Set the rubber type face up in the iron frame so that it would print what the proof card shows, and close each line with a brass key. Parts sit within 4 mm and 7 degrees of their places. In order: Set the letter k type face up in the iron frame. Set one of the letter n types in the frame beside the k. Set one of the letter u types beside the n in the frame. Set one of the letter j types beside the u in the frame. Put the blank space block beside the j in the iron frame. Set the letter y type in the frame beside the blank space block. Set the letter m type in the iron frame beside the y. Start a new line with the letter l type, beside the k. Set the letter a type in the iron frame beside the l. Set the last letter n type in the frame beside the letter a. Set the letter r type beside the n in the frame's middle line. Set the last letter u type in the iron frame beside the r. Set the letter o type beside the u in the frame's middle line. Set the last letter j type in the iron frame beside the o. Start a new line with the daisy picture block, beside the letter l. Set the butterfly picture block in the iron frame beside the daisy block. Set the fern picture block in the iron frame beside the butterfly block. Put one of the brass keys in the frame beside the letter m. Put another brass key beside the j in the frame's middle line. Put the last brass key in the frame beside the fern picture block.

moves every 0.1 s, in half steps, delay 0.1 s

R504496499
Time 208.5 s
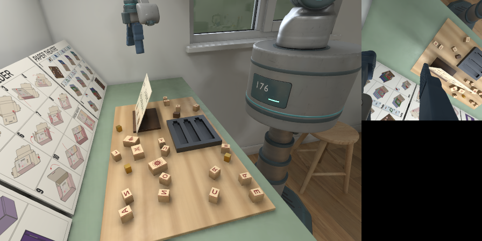C531 R452539452501600500552499415090e526416437

B499505500
R502498499 B497517500
B495532500
B493545500
R507494495 B491551500
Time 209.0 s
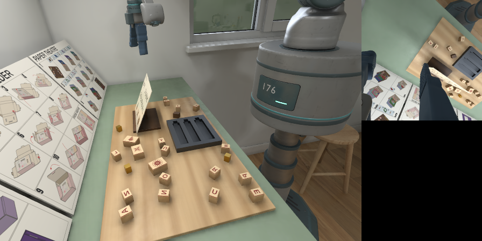C531 R460539442501600500552499415090e535416427

B491551500
B492544500
B495531500
B498515500
hold
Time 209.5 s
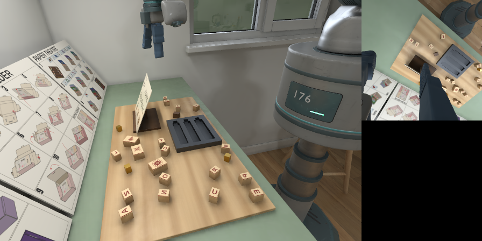C531 R474539427501600500552499415090e547416412

hold
hold
hold
hold
hold
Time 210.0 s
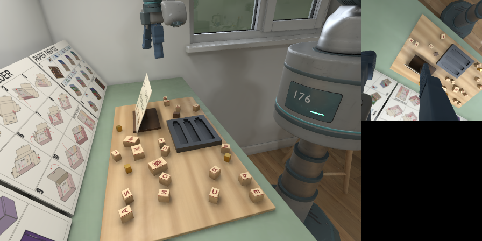C531 R474539428501600500552499415090e548416412

hold
R510496524500500500460
R516498550500496500460
R517512564500472500460
R516532562501444502460
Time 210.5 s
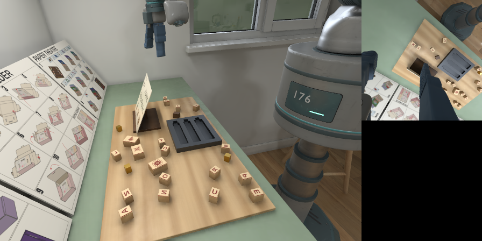C531 R476540437501600499560499420069e548417417

R514552551503420501460
R512566540503408501480
R510584530503408501500
R510602526502414499500
R507610517500434500500
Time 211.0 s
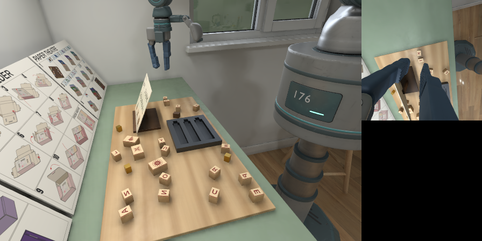C531 R478561447501600500599499488028e541428425

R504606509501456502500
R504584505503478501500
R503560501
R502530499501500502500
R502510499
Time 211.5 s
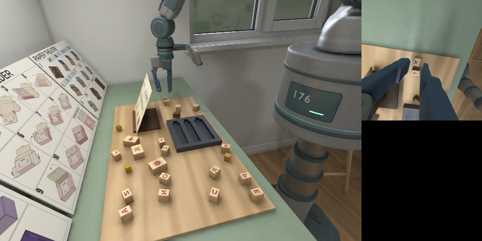C531 R478582449501600500600499509028e533441429

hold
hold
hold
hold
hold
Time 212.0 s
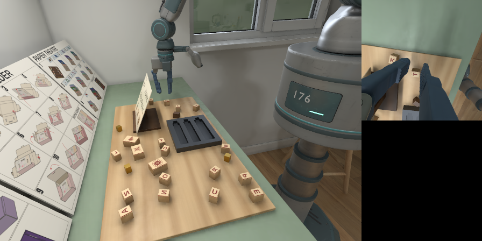C531 R478582449500600500600500508028e533441429

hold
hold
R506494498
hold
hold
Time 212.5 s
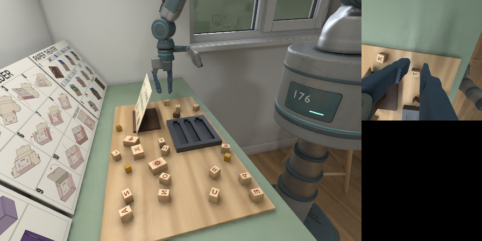C531 R479582449500600500600500508028e533441429

hold
R483484496494502500500
R460474490487504499500
R429480483478506498500
R407494477471506499500
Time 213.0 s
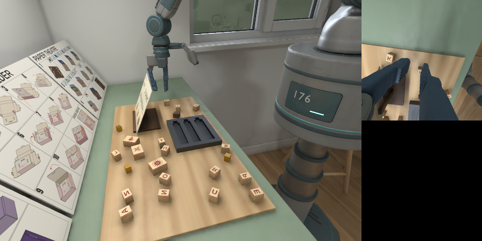C531 R470579447501600491600499505028e531445430

R416504480474506500500
R442508484479506502500
R471506492488504503500
R492502497
hold
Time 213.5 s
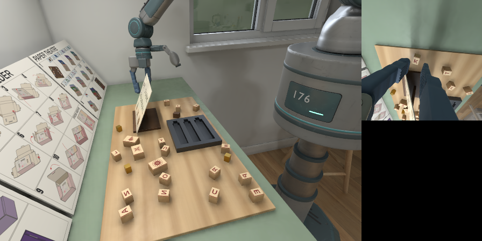C531 R456581444501597476600499502028e526460432

hold
hold
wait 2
R499500503
R495504504
R497514503
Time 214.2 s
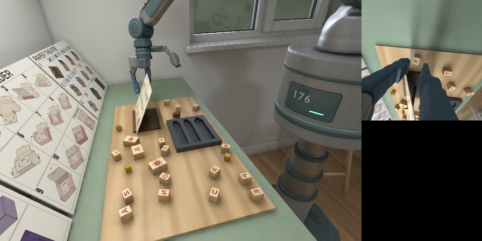C531 R455581444501597476600500502028e526461433

R500522500
R500534500
R497540499
R497530499
R496512500
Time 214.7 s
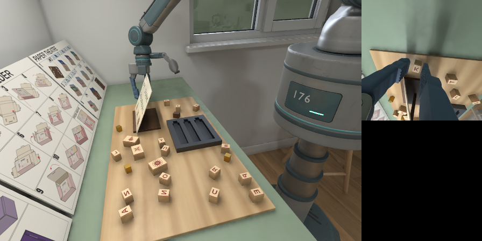C531 R454590444501597476600499502028e524469433

hold
hold
R502496499500498500480
hold
hold
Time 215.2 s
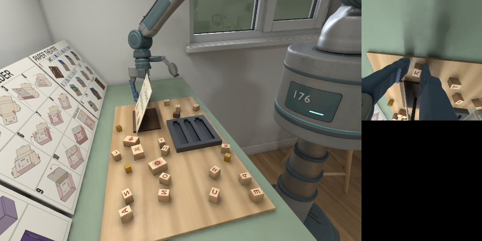C531 R453591444501597476600499503028e524470433

hold
hold
hold
hold
hold
R504472499
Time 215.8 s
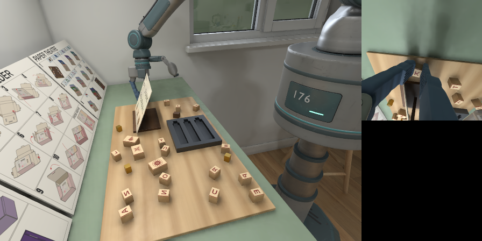C531 R453591444501597476600499503016e524470433

R506442498500502500500
R509412501501506502500
R516398502500510500500
R529388501497524499500
R544390497497540499500
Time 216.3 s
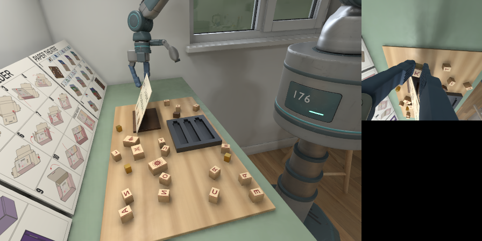C531 R456569445498597476600500492016e530450432

R560400483500558500500
R571414461499572498500
R571436435497578499500
R565456416497580499500
R557474400497576499500
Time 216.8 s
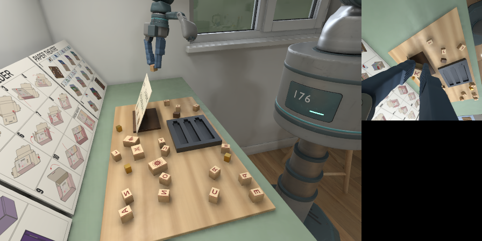C531 R473549432483597483573501432016e548418421

R550482394497572499500
R542490390497566499500
R538496390497562499500
R532502397497554499500
R527502405498548501500
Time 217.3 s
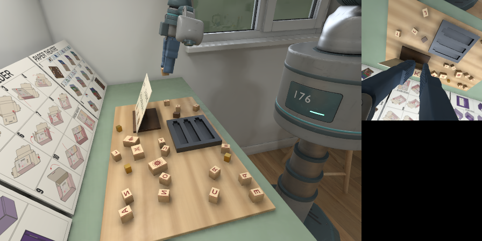C531 R484548403477597496521501402016e556408402

R525504411498544501500
R525508411498544501500
R525510411498544501500
R524514409497544499500
R524518404496546500500
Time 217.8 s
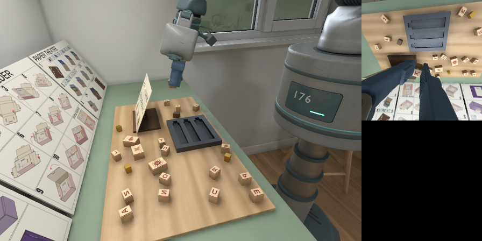C531 R490551379477597506479501402016e556408386

R526526399496548501500
R529534396498550501500
R531548399498552501500
R529562405498550501500
R527576422498544501500
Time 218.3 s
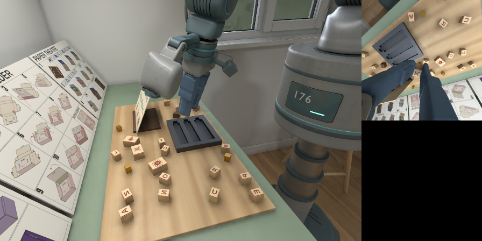C531 R496562352481597516437501422016e552418364

R522586442498538501500
R515582466498526501500
R509566484
R505546496498502501500
R503526501
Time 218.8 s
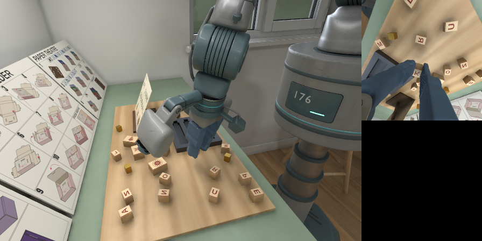C531 R500582343485597519423500436016e545433353

R501522502
R501526502
R503528501
R503524501
R500516500498500501500
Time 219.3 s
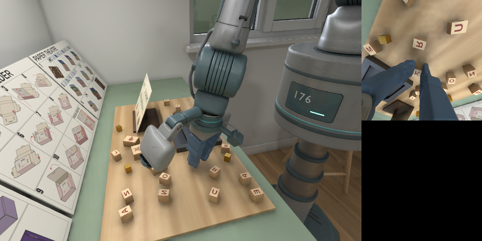C531 R500589343485597519423500436016e542439351

R501510502
R503504501
hold
hold
R503498501
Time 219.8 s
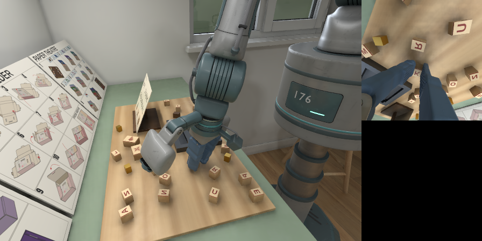C531 R499591343484597518423500436016e542440351

hold
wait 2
R503498501500500500510
R503498501500500500509
hold
hold
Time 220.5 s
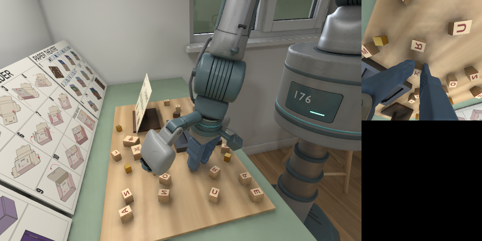C531 R500591343484597518423500436026e541440351

hold
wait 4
R501498502
hold
R501498504
hold
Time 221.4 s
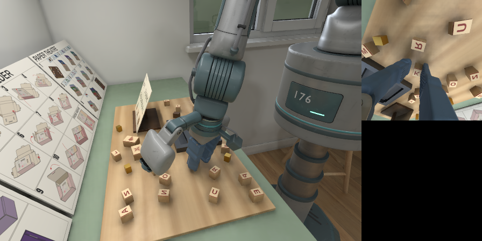C531 R499591343484597518423500436025e541440351

hold
hold
R502472499
R502448499499494498509
R506446500496464495500
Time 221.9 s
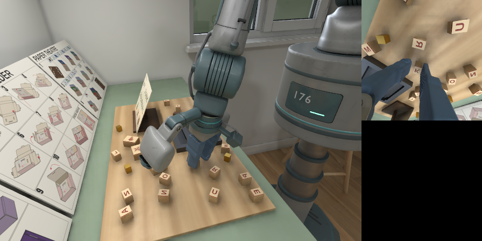C531 R499585343484597518424500435025e543435352

R509462501495434493500
R509478501494428491500
R509490501496432491500
R512496502496434491500
R512496502498434490500
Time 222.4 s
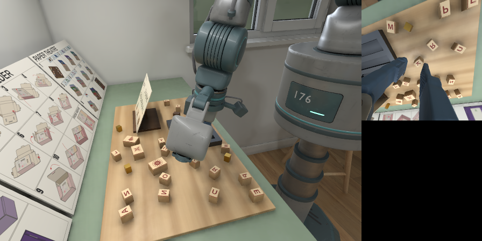C531 R501580343486599504477500403034e545429359

R514496503500434489500
R514498503502430488500
R514500503504422488500
R514502503504420488500
R512504504504432490500
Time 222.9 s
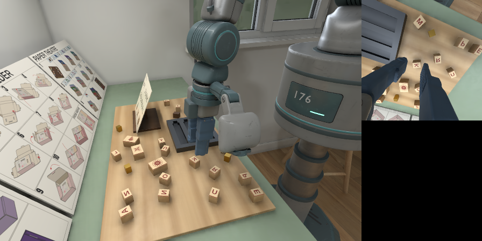C531 R505580343496600499544500410034e543429362

R508506503503450492500
R505506502503474497500
R504504500502492499500
R502500499500498500500
hold
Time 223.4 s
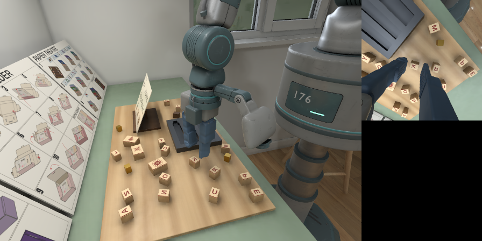C531 R506582344500600500564500423034e542430361

hold
R503498501
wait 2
R503500501
R501514504500498500500
R500530506499496498500
R498536505499496498500
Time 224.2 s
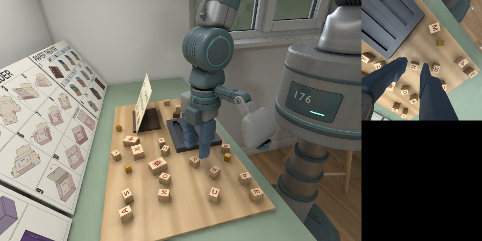C531 R506584344500600500565500424034e540433361

R498534505
R498522505
R498510505
hold
hold
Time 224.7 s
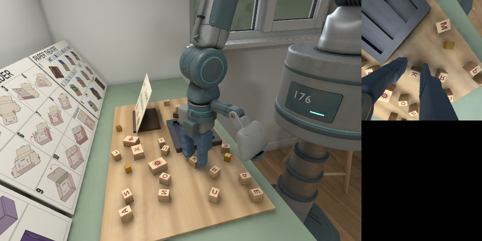C531 R505591346501600499566499425034e537438361

R503498501501500502479
hold
R503498501500500500500
hold
hold
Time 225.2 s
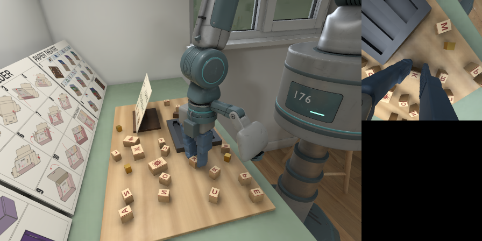C531 R505591346501600500566499425023e537438361

hold
R502472499
R501448504500494500500
R494442524497468499500
R487452548496440495500
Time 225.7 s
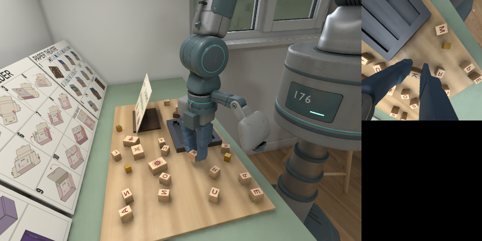C531 R504583347501600499573499432023e540431364

R479472571496422491500
R476490581498414490500
R476502581499414492500
R480506575501420493500
R486508557502436495500
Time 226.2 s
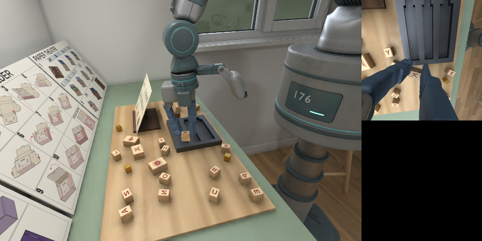C531 R498581367511599499599489502023e535432379

R491508536503454497500
R498506516504476499500
R500502504
hold
hold
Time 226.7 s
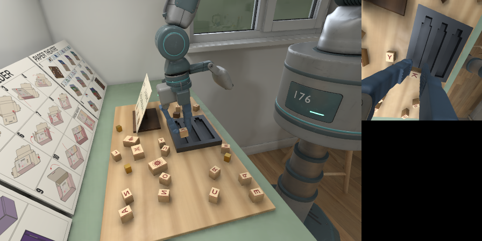C531 R496582373512599503597487522023e533434380

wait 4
R504498499
R503498497
hold
hold
hold
R502510499500498500500
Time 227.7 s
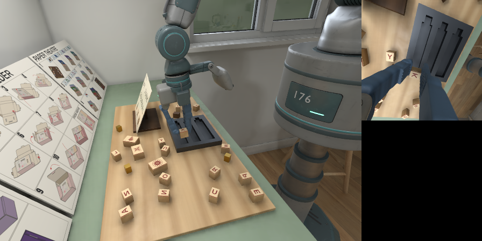C531 R496582372512599502597487522023e533434380

R502522499
R502522499
R502512499
R499504496
R496502495
